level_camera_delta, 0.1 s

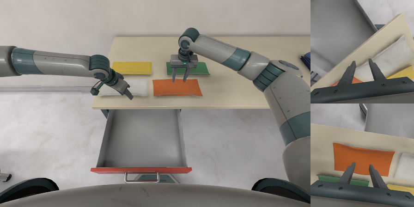R 141 546 552, 0 99 10, -100 0 0, 54. L -158 559 445, 18 95 25, -84 2 54, 50. Base. Head 0 55. Camera 1429, 0 82 57, 100 0 0

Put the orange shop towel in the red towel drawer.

R500500500 L490495538493480505500 B500500500
